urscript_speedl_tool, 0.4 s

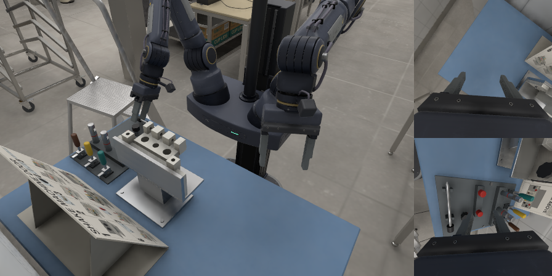R -239 606 805, -34 87 -35, -33 -46 -82, 46. L 168 444 431, -4 94 -34, -99 0 12, 80. Base. Camera 710, 0 66 75, 100 0 0

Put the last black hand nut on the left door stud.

speedl(in_tool([-0.048, -0.058, 0.048, 0.55, 0.42, -0.86]), a=5) # right
rq_move(149) # right
speedl(in_tool([0.000, 0.000, 0.000, 0.00, 0.00, 0.00]), a=5) # left
rq_move(70) # left
set_base([0.000, 0.000, 0.000])
